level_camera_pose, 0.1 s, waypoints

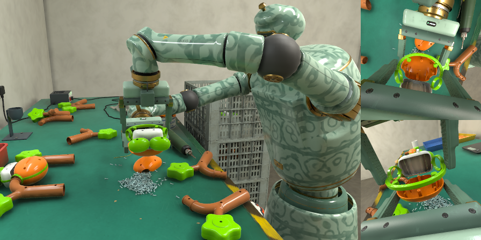R -90 264 715, 21 26 -94, -98 1 -21, 99. L -90 210 716, -5 98 20, 98 1 20, 103. Camera 363, 0 26 97, 100 0 0
R478566429521526406402501479099 L478552429495598520598501520103

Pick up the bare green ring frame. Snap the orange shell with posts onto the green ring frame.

R478566429520527406402501480097 L478554427495597522598501521093
